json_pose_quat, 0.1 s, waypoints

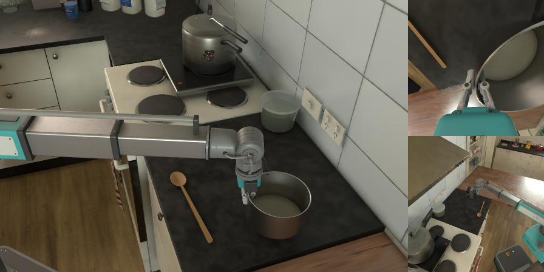R 862 342 119, 5 2 -100, 86 50 5, 3. Camera 1087 -393 952, -34 70 -63, 90 44 1
{"arm": {"position": [0.862, 0.342, 0.119], "rotation": [0.015, 0.498, 0.867, 0.023], "gripper": 0.003}}

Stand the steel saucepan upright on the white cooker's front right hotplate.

{"arm": {"position": [0.862, 0.342, 0.137], "rotation": [0.018, 0.496, 0.868, 0.028], "gripper": 0.000}}
